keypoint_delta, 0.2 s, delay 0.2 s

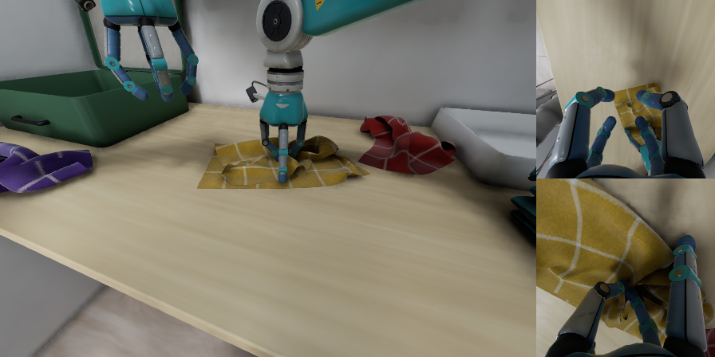R 28 195 347, 0 100 0, 100 0 -4, 0, tips 0 -5 124, 85 0 118, 0 8 123, -76 0 121. L -157 60 314, 0 100 0, -51 0 86, 43, tips 0 28 123, 29 0 123, 0 -28 123, -29 0 123. Base. Head 2 36. Camera 1010, 0 59 81, 100 0 0

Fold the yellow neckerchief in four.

R500500500436501503564500498t500466499i510500492m500532500r483500489 L500500500502500496498500504i500500500m500500500r500500500
